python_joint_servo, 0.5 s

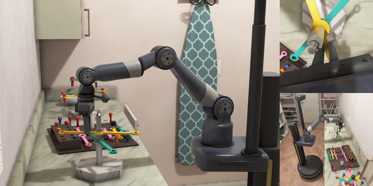R joints -20 55 41 0 85 23, 633 216 183, -1 1 -100, 4 100 0, 15. Torso joints 594. Base. Camera 415 1727 633, 0 -98 -19, -100 0 0
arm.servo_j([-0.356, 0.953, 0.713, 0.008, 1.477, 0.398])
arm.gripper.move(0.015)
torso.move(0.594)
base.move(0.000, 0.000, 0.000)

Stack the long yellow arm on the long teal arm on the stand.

arm.servo_j([-0.356, 0.971, 0.760, 0.008, 1.412, 0.397])
arm.gripper.move(0.000)
